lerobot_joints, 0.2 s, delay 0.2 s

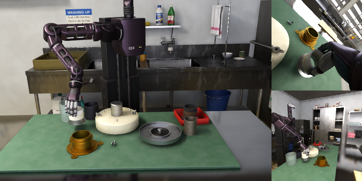R joints 53 101 -100 120 15 -42 102, 304 -459 111, 0 0 -100, 81 -58 0, 65, tips 13 1 105, 18 77 105, 3 79 105, -11 76 102, -23 88 86. Torso joints 751. Base. Camera 1441 -785 601, -82 48 -32, 51 86 -2
{"j1.pos": 52.9, "j2.pos": 100.9, "j3.pos": -100.3, "j4.pos": 120.3, "j5.pos": 14.9, "j6.pos": -41.8, "j7.pos": 102.4, "grip.pos": 80, "thumb_x.pos": 13.4, "thumb_y.pos": 0.9, "thumb_z.pos": 104.7, "index_x.pos": 17.5, "index_y.pos": 77.2, "index_z.pos": 105.3, "middle_x.pos": 3.0, "middle_y.pos": 79.0, "middle_z.pos": 105.2, "ring_x.pos": -10.6, "ring_y.pos": 75.5, "ring_z.pos": 102.2, "little_x.pos": -23.4, "little_y.pos": 88.0, "little_z.pos": 85.7, "t1.pos": 750.8, "forward.pos": 0.0, "left.pos": 0.0, "turn_left.pos": 0.0}

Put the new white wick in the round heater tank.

{"j1.pos": 51.6, "j2.pos": 109.5, "j3.pos": -86.2, "j4.pos": 129.3, "j5.pos": 32.3, "j6.pos": -43.2, "j7.pos": 84.3, "grip.pos": 62, "thumb_x.pos": 13.1, "thumb_y.pos": 20.5, "thumb_z.pos": 104.3, "index_x.pos": 16.9, "index_y.pos": 67.4, "index_z.pos": 105.6, "middle_x.pos": 3.2, "middle_y.pos": 72.2, "middle_z.pos": 105.1, "ring_x.pos": -10.8, "ring_y.pos": 72.9, "ring_z.pos": 102.3, "little_x.pos": -23.3, "little_y.pos": 88.0, "little_z.pos": 86.0, "t1.pos": 750.8, "forward.pos": 0.0, "left.pos": -0.1, "turn_left.pos": 0.0}
